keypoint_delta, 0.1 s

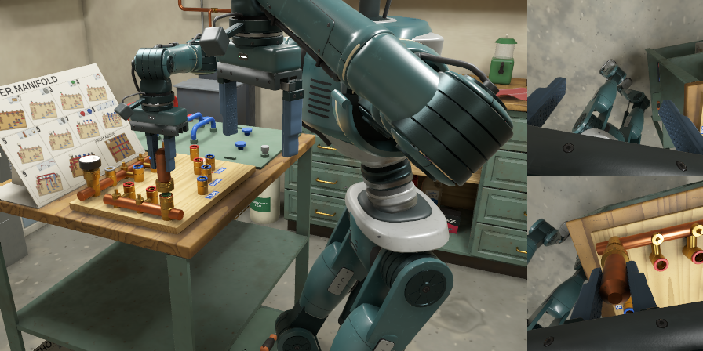R -213 389 998, 1 100 -1, -91 1 41, 27. L -8 213 648, 0 100 -1, -67 0 74, 110. Base. Camera 1399, 0 39 92, 100 0 0

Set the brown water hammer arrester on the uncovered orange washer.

R502506500492500503503499498 L500500500 B500500500
